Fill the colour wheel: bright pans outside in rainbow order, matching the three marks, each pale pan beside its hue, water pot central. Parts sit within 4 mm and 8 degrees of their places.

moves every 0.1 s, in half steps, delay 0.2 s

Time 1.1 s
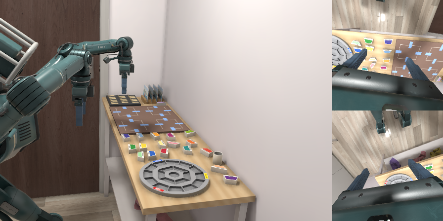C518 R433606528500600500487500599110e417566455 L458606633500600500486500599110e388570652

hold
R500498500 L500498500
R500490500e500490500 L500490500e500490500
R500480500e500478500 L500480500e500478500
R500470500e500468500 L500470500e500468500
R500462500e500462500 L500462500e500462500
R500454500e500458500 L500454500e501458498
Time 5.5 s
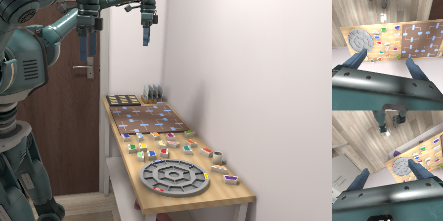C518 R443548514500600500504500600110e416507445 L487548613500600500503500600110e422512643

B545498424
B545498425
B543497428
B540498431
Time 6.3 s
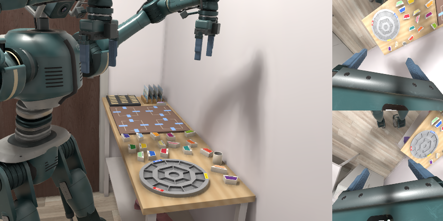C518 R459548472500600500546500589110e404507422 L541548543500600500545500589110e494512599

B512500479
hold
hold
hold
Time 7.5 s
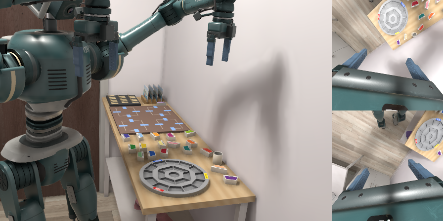C518 R459548462500600500555500583110e400507418 L548547524500600500554500584110e508512584

L496564548500462500460
L494584564500450500460
L492598574500442500464
L490606578499438502500e498580585
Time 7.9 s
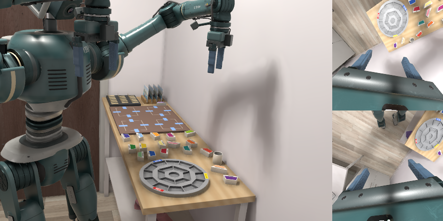C518 R459548462500600500555500583110e400507418 L547557531500600500538500593080e508516593

L489608580499438502500e494594584
L491608581500438500500e484592578
L492606579500438500500e474584569
L492606579500436500500e466578564
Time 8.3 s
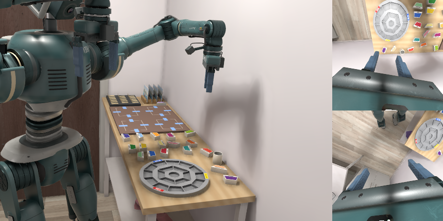C518 R459548462500600500555500583110e400507418 L546580548500600500493500600044e507532612

L492606579500436500500e460570557
L492606579500438500500e458564552
L492606579500438500500
L490606578500438500500
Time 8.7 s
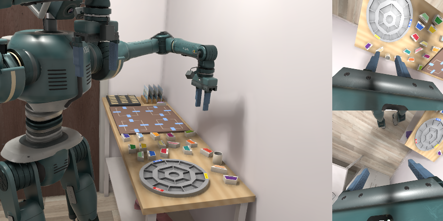C518 R459548462500600500555500583110e400507418 L544603565500600499448501585044e500549626

L490606578500438500500
L492608579500438500500
L492604579500438500500
L492598579502438501500e482498512
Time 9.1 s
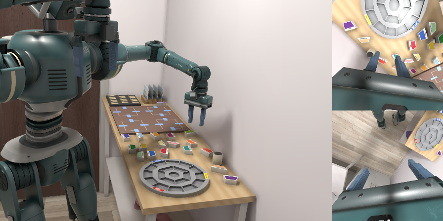C518 R459548462500600500555500583110e400507418 L542627583500600499414500552044e490559635

L493588577502440501500e493492508
L493572566500448500500e498492506
L494556553500458500500
L497538535500470500500
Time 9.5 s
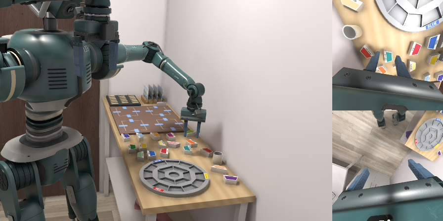C518 R459548462500600500555500583110e400507418 L540649600500600500400500507044e485560638

L497526523500482500500
L498516510500492500500
L499514502
L501510498
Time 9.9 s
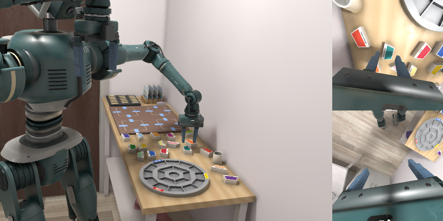C518 R459548462500600500555500583110e400507418 L539658609500600500401500483044e486559638

L500506500
L500504500
hold
hold
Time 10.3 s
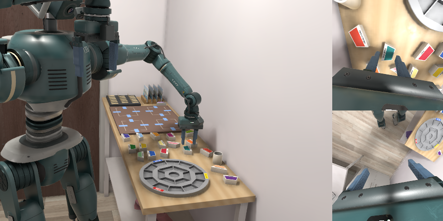C518 R459548462500600500555500583110e400507418 L539660609500600500402500482044e487559637

hold
L497504501
L497508501
L497516503
L497522503
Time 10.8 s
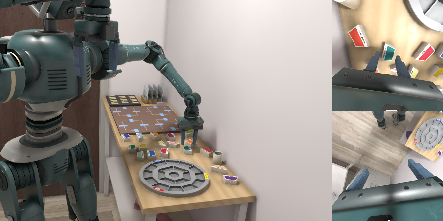C518 R459548462500600500555500583110e400507418 L539661609500600500402500482044e487559637

L497528501
L500528500
L500520500
L500510500500500500486
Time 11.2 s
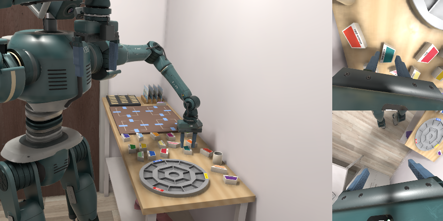C518 R459548462500600500555500583110e400507418 L538665610500600500402500482044e490560635

L500504500
L500502500
L500502500
hold
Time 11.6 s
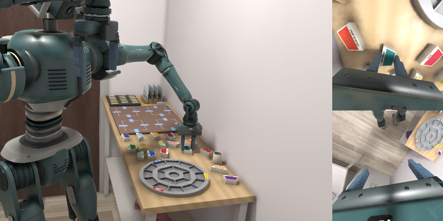C518 R459548462500600500555500583110e400507418 L538669610500600500402500482034e492560633

L500502500500500500495
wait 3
L500494500
L500484500
L500470500
L499462497500498500500
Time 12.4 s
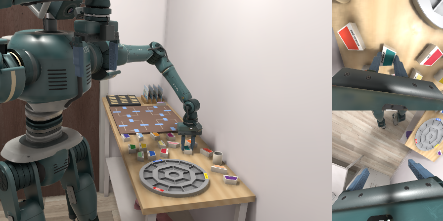C518 R459548462500600500555500583110e400507418 L538668610499600500402499482033e492560634

L496458490500490500500
L490460481500478500500
L483466463500458500500
L474474446500440500500
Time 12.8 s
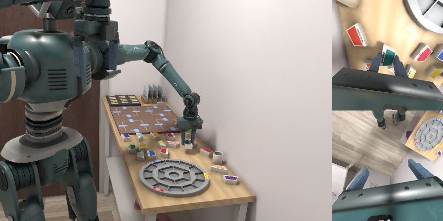C518 R459548462500600500555500583110e400507418 L538661609500600500402500479033e487559637

L466486435500426500500
L461496426500414500500
L461498420499408502500
L461500420499408502500
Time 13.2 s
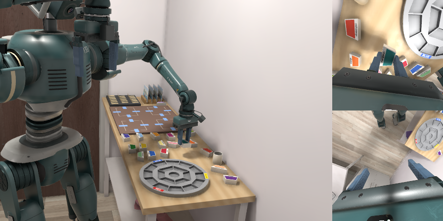C518 R459548462500600500555500583110e400507418 L531655596500600500424500435033e485559638

L463504427499416502500
L467508437500424500500
L476510454500442500500
L483510467499462502500
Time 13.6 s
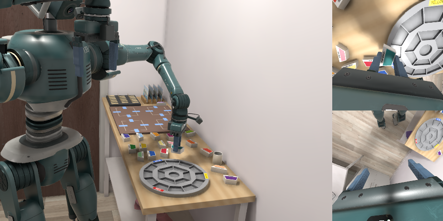C518 R459548462500600500555500583110e400507418 L524655581500600500472500404033e491559634

L491510484499480502500
L498512495500492500500
L500510500
L500508500
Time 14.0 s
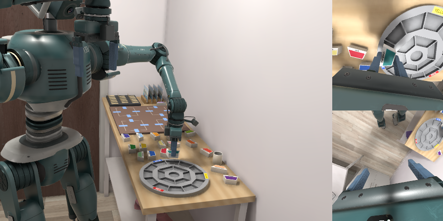C518 R459548462500600500555500583110e400507418 L520658573500600500504500400033e496560630

L500506500
hold
hold
L500500500
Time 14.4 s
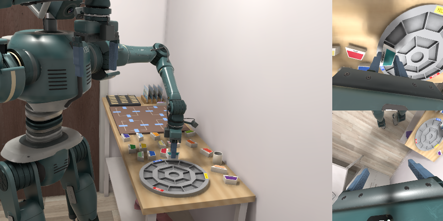C518 R459548462500600500555500583110e400507418 L520659573500600500504500400033e497561629

L500506500
L500514500
L500520500
L500524500
L500522500
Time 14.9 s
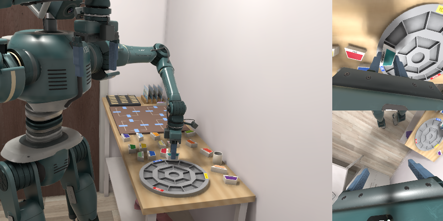C518 R459548462500600500555500583110e400507418 L520661573500600500504500400033e497561629

L501518498
L500514500
L500510500
hold
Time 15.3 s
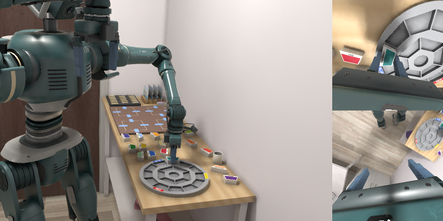C518 R459548462500600500555500583110e400507418 L520666573500600500504500400033e500562627

L500504500
hold
hold
L499504502499500502510
L499502502499500502509
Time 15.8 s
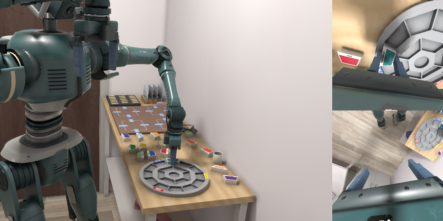C518 R459548462500600500555500583110e400507418 L521667573501600500504500400033e500562626

hold
hold
hold
L500492500
L500484500
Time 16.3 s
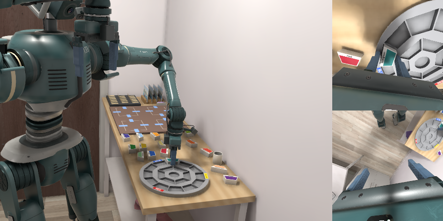C518 R459548462500600500555500583110e400507418 L520667573500600499504499400042e500563626

L500476500
L499470502
L490470509502506501500
L478474521500514500500
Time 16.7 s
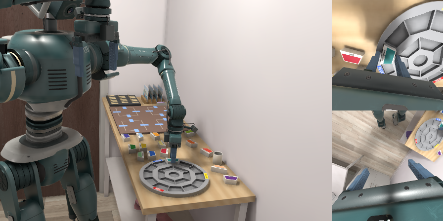C518 R459548462500600500555500583110e400507418 L520664573500600499504499400042e499562628

L462484541500524500500
L446494558500534500500
L427500579500544500500
L414502590500552500500
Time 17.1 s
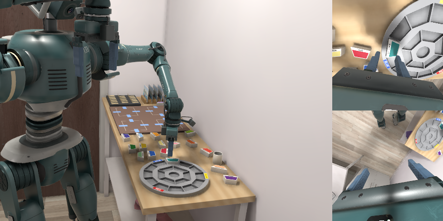C518 R459548462500600500555500583110e400507418 L516658578500600500494500400042e491559634

L407502596500556500500e390462544
L407500596500558500500
L410500595498558499500
L409500597500556500500
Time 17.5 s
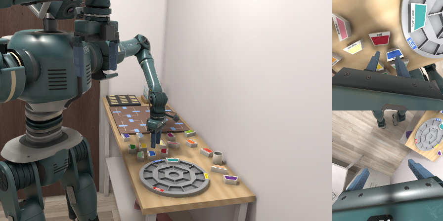C518 R459548462500600500555500583110e400507418 L498659597500600500458500409042e470553645

L409500597500556500500
L413502594500556500500
L424506582500548500500
L437508565500540500500
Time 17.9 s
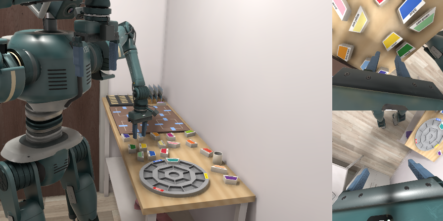C518 R459548462500600500555500583110e400507418 L478658619500600500424500435042e454538646

L455510547500528500500
L474512528500516500500
L490514513
L499512504500502500500
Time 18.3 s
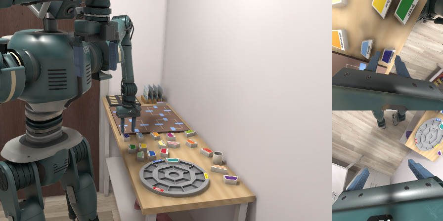C518 R459548462500600500555500583110e400507418 L464660634500600500408500461042e452532644

L500510500
L501508498
hold
hold
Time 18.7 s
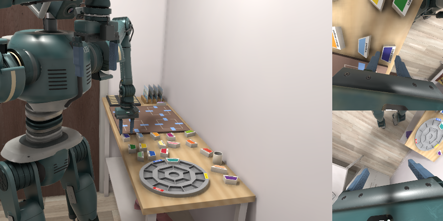C518 R459548462500600500555500583110e400507418 L463662635500600500406500465042e452534645

hold
L500510500
L499520502
L499524502
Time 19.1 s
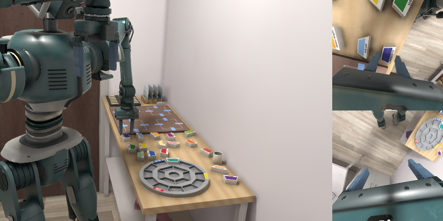C518 R459548462500600500555500583110e400507418 L463663635500600500407500464042e452534645

L499520502
L500514500
L500506500502500501487
L500502500
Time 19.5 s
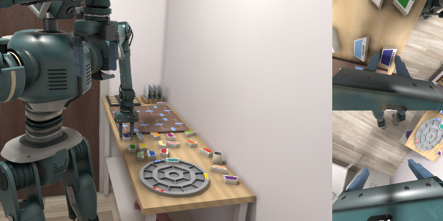C518 R459548462500600500555500583110e400507418 L463668635500600500407500464042e451539647

L500502500
hold
hold
L500502500498500499495
hold
